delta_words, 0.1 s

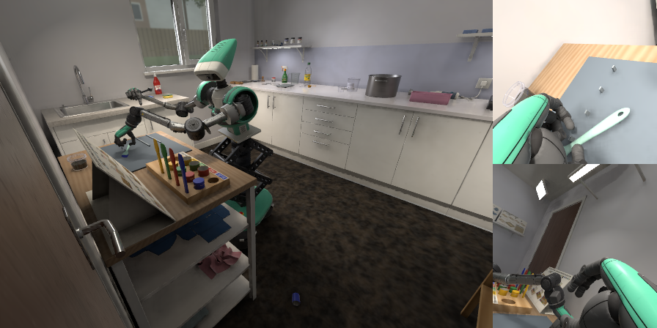R -684 265 1412, 44 52 -73, 1 -82 -58, 32, tips 15 23 124, 23 70 125, 7 70 125, -10 40 66, -22 39 60. L -691 469 1153, 0 100 1, 96 0 30, 12, tips 18 -28 106, 17 -66 108, 6 -43 74, -10 -40 66, -22 -39 60. Base. Camera 1347, -1 46 89, 100 3 0

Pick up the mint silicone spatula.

R right 0 open 1t500500500m500501500r500500499l500500500 L left 2 down 15 near 1 ccw 1 open 1i500500500m500500500r500500500l500500501 B500500500
